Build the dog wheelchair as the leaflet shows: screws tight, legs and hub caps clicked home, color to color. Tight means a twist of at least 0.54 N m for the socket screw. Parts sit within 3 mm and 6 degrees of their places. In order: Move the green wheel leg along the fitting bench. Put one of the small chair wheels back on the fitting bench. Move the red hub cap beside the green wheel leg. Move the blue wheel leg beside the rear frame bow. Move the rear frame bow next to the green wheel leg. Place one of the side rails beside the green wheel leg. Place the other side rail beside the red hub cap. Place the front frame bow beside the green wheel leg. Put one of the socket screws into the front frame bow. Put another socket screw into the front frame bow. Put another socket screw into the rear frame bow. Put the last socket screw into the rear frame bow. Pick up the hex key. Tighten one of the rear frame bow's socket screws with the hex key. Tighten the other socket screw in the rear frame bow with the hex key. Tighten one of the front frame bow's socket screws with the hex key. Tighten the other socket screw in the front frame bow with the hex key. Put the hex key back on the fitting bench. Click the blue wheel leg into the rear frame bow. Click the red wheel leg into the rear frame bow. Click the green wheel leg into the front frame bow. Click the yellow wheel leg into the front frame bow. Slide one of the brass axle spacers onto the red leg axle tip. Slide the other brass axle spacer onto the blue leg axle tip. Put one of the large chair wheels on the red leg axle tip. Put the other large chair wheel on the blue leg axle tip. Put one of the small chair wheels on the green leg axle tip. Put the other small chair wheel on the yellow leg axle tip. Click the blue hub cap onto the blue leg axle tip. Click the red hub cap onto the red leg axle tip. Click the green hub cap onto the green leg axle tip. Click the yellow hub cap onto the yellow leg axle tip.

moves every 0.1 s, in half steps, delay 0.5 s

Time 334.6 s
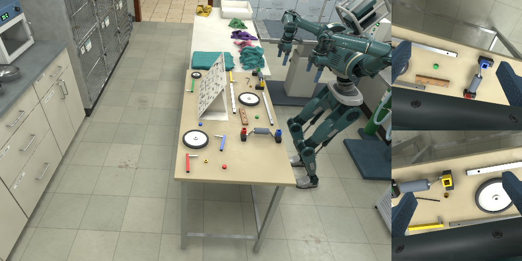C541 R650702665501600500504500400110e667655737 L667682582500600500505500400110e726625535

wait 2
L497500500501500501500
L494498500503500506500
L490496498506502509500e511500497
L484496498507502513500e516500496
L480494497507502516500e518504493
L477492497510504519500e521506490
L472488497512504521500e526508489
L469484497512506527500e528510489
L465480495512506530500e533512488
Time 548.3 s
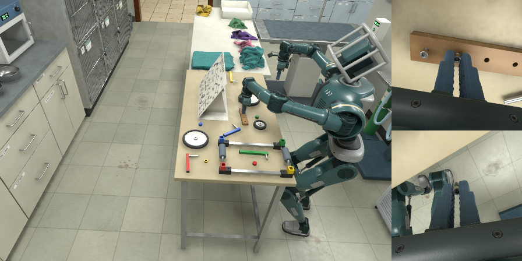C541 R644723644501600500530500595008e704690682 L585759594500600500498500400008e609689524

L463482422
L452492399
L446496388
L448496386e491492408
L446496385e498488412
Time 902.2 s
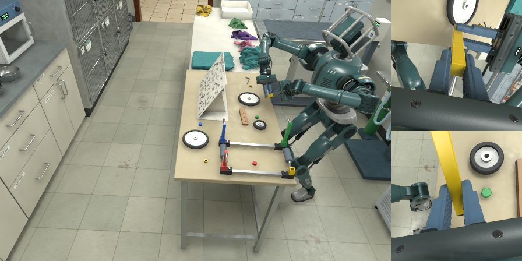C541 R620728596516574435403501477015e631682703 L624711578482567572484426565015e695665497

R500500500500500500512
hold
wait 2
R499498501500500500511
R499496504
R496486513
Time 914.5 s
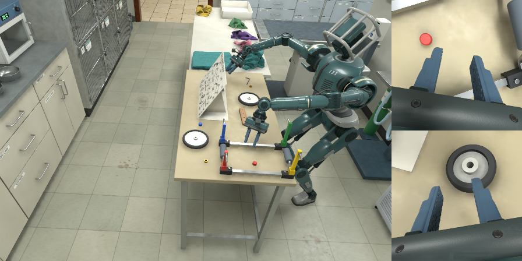C541 R571752710437571469456501590038e677694739 L578739500478590464416501555037e664675512

B505533474
B505535473
B506536471
B506537471
B506538470
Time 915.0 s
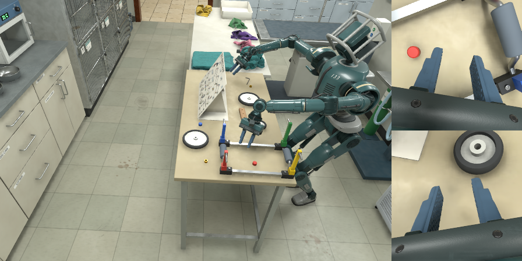C541 R580752707435571473463501593038e688694728 L571739498475590466420501561037e657675502

B505539470
B506539469
B506539469
B506539469
B506539470
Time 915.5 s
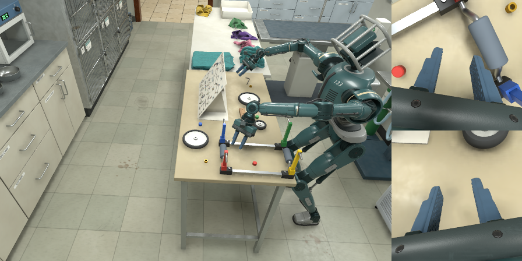C541 R591752703432571480473501596038e701694712 L560739495471590468427501569037e646675491

B506538471
B505536472
B505535472
B505533473
L500500500 B505531475
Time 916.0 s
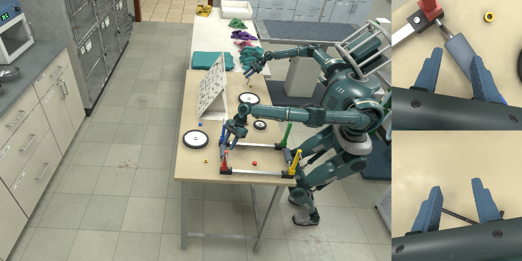C541 R603752696431571488485501599038e713694692 L548739494468590472436501577037e633675479

B504529477
B504527479
B503525481
B503522483
B502518485
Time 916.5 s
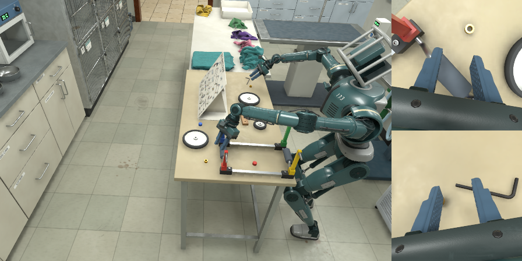C541 R614752689430571496496501600038e722694675 L537739494465591476445501583037e621675471

B502515488
B502513490
B501510493
B501506495
hold
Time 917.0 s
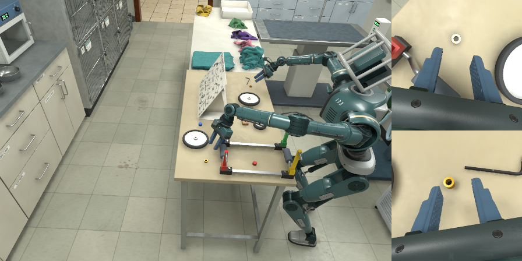C541 R620752685430571501502501600038e727694662 L530739495464591478450501587037e612675466

hold
hold
hold
hold
R493500493 L500522494
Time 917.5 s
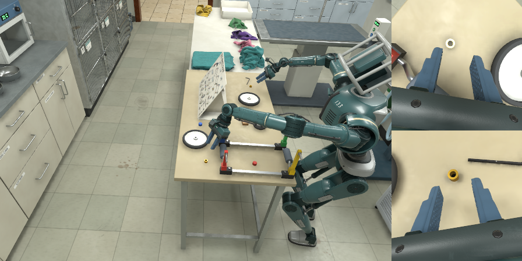C541 R622752683430571502504501600038e728694658 L528739495463590479452501588037e609675464

R489500486500498500500 L502542490500498500500
R492500489 L502548487
L500540489
R500500500 L502524493
hold
hold
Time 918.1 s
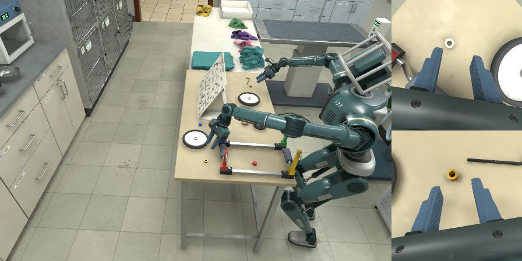C541 R621752682430571502504501600038e728694658 L528742495463591479452501588037e608677464

hold
R483516500 L490522496
R467532501 L483542491
R462540501 L480550491
R467532501 L482540493
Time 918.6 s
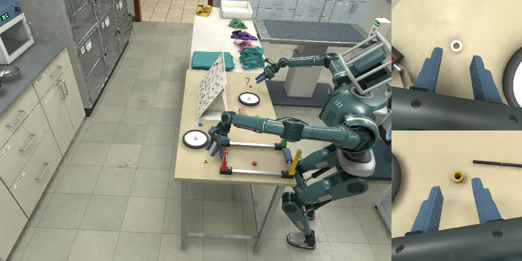C541 R620752681430571502503501600038e728694658 L529749493463590478451501587037e608679463

R473528501 L485536493
R476524501 L486532491
R484516501 L492520494
hold
hold
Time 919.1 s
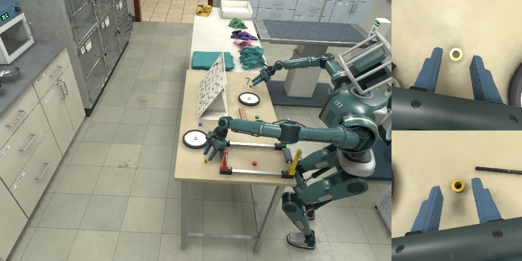C541 R612759681430571501503501600038e719696658 L524759490463591478451501587037e607686466

R501500499500500500462 L500500500500500500463
hold
R500500500
hold
hold
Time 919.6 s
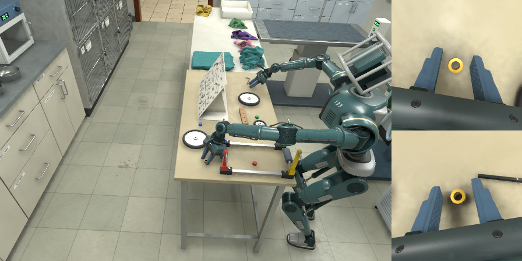C541 R610762682430571502503501600038e715697658 L523762490463590478452501588037e606690468

hold
hold
hold
R500482500 L500476500
R499464499 L500450500
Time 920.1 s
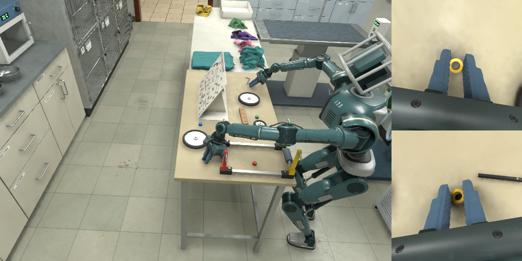C541 R609762682430571502503501600017e715697658 L523763490463590479452501588017e606690468

R496456487496500499500 L501426499
R489460472490502498500 L503412497
R477470442482502498500 L503394494
R466480416472502497500 L506378492
R460484402468504495500 L506372492
R462486398468504495500e466490500 L504374493
R459486395466502497500e462492498 L504372493
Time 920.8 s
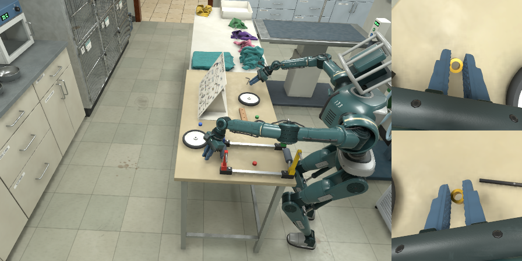C541 R609755680430572500503503600017e716695659 L523751490463590479452501587017e607682465

R459484395466504497500e460496497 L507378490503500500500
R460484396466504497500e458498497 L513402485514500500500
R458480396466504497500 L519430476530500499500
R459482398466504497500 L526464466550500499500
R459484395466504497500 L533486462564500499500e536508370
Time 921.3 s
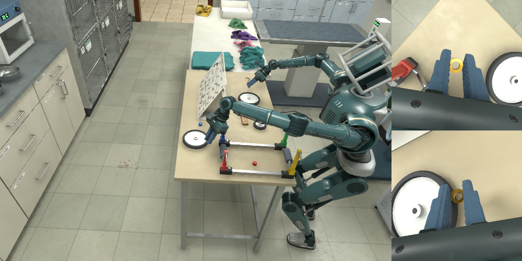C541 R598749653432571481508532594017e708693658 L524714487463591479451501587017e611667464

R460482396466504500500 L536496459569502500500
R459482398466502500500 L537496461569502500500
R459482398466502500500 L536494459571502498500
R459482398467504498500 L536494457571502498500
R459480400467504498500e448508475 L537492455571502498500
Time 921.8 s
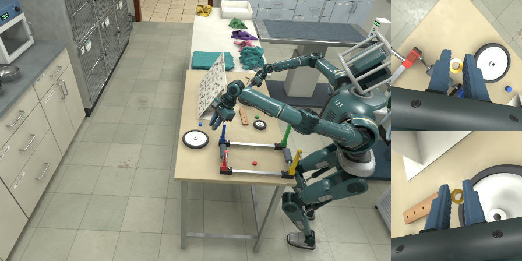C541 R587745625434565462513560579017e696693656 L530698481463592510451471583017e618663445

R459482400466504500500e448512472 L537488455569502497500
R458482399466504500500 L537488452569502497500
R459482398466504500500 L535494452568500498500
R459478400466504500500 L530516457555500499500
R460480399465504501500 L523546464541502499500
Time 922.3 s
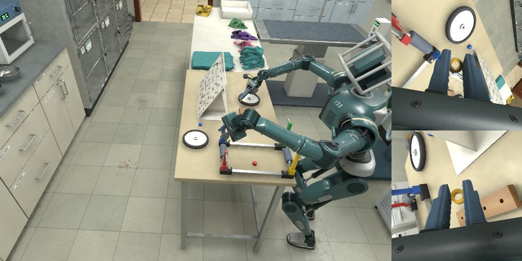C541 R576740597433551446517581556017e682696650 L540696470464567565452427549017e631678417

R459480403465506501500 L516582476521502499500
R459480403467504501500 L509610483507500499500
R463480413470504501500 L507616487
R468484427475504500500 L506608489
R478490446482502501500 L504582493
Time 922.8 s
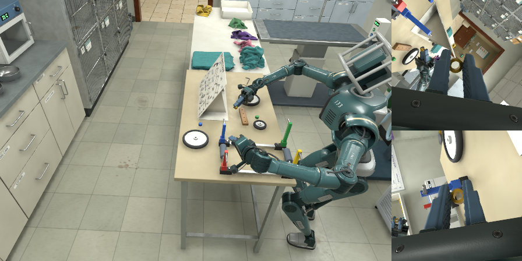C541 R566735572431534436519593530017e667703640 L549698459465527590451413507017e643690405

R485492462487502501500 L504556496
R493496482 L503530497
R499498496
hold
R500500500
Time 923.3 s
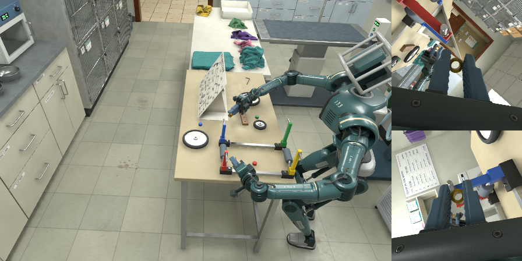C541 R556730549429516432519598503017e657714626 L551725454465522591451413502017e643696405

R497500500 L497500500
R486500500 L484500501
R472502500 L472500502e476498518
R465502498 L467502504e467500524
R467500498 L469500505e474502522
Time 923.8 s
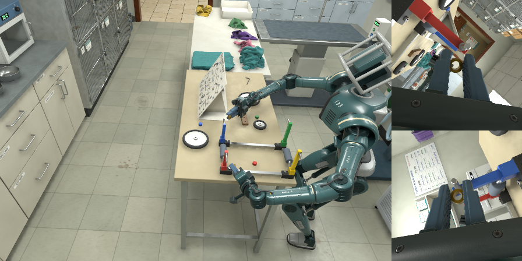C541 R554730546428513432519598499017e656715624 L552730454465522591451413502017e643697406

R480500494 L480502508500498500500
R493502490 L493500510
R499500493 L498498507
hold
hold
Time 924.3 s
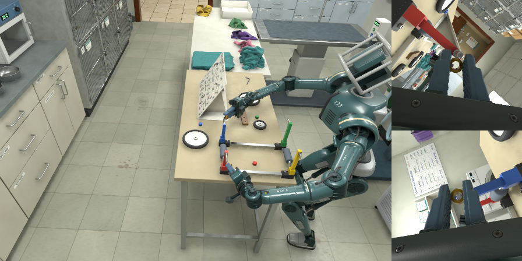C541 R548730546428513431519598499017e653717617 L546731454465522591451413503017e636698410

hold
R501498496 L500500503
R500498492 L501502507
R500500489 L500502511
R500500489 L500500511
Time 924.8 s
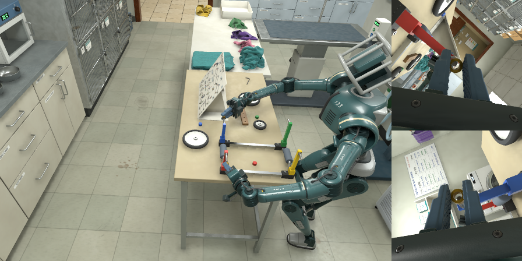C541 R546730544428513432519598499017e652717616 L544731456465522591451413502017e636698411

R500500489 L501500513
R500500489 L500500511
R499500490 L500500511
R500500489 L501500513
R500500489 L501500513
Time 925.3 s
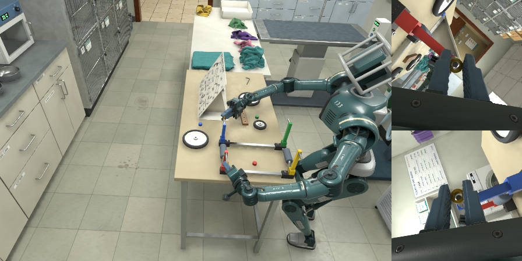C541 R546730542428513432519598499017e652717615 L544731458465522591451413502017e636698411

R499500487 L500500511
R499500487 L500502511
R500500489 L500500511
R500500489 L501500513
R500500489 L501500513
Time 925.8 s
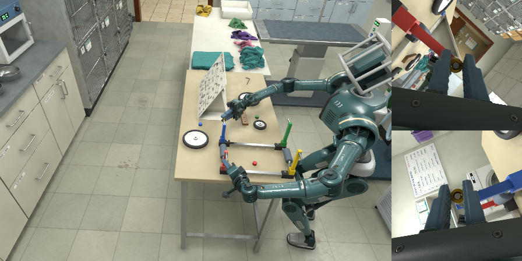C541 R546730539428513432519598499017e651716614 L544731461465522591451413502017e636698410

R500500489 L501500510
R500500489 L500500511
R499500487 L500502511
R499500487 L500502511
R500500489 L500500511
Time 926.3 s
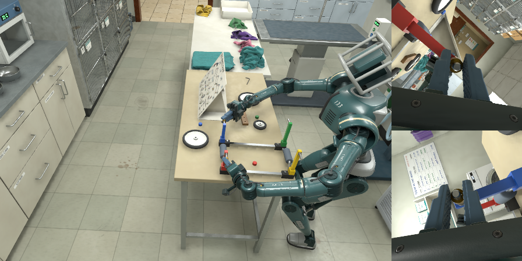C541 R546730536428513432519598499017e650716612 L544731464465522591451413502017e636698411

R499500490 L501500513
R500500489 L501500513
R500500489 L500500511
R500500492 L500502508
R499500496
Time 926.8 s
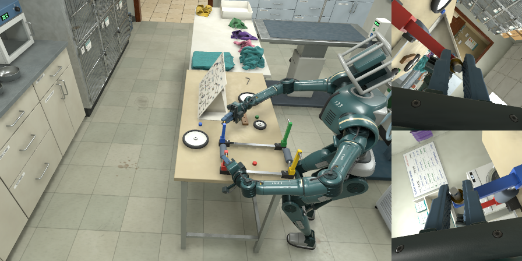C541 R546730533428513432519598499017e649715610 L544731467465522591451413502017e636698411

hold
hold
R500500497500500500504 L500500503500502500506
R501500499500500500510 L500500503500502500512
hold
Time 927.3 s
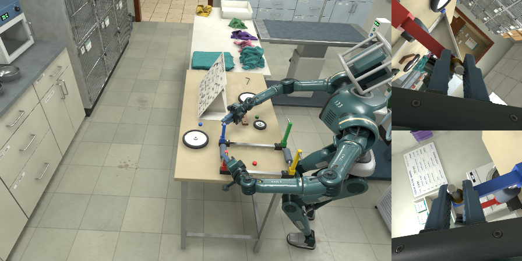C541 R546730531428513432519598499017e648715609 L544731469464522591451413502017e635698411

R499500501
hold
R500500500500500500511 L500500497500500500509
R503500503 L503498492
R507500507 L507496482
R522496523 L515490461
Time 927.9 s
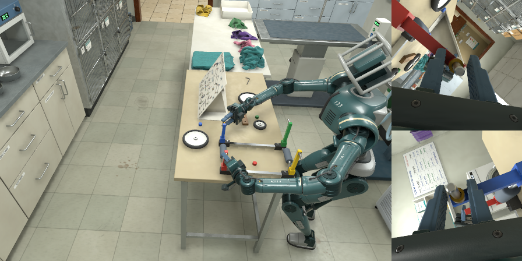C541 R546730531428513432519598499027e648715609 L544731470465522591451413502029e635698411

R539492537 L522482442
R550494549506498500500 L519464448496500501500
R553498552514496500500 L509448469487502501504
R554508562531490500500 L496440496473504501500
R557518570549486502503 L484446515458506502500
